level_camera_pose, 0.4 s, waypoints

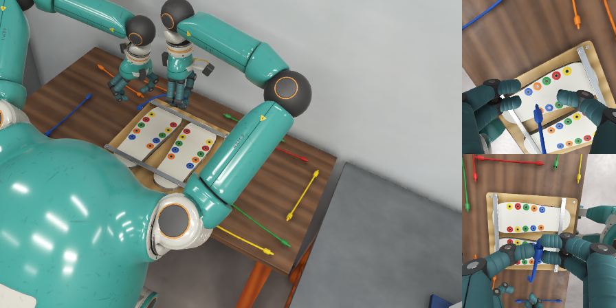R -10 727 765, 13 99 -9, -34 -5 -94, 6, tips 0 -14 129, 12 9 130, -12 9 130. L -157 828 878, -12 99 8, 84 6 54, 42, tips 0 30 129, 12 -29 131, -12 -29 131. Base. Camera 1752, 12 76 64, 99 -15 0
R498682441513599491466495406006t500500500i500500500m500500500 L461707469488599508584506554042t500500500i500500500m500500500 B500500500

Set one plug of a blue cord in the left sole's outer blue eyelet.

R496682441513599491461496408000t500505497i500496498m500495498 L461707469488599508584506554043
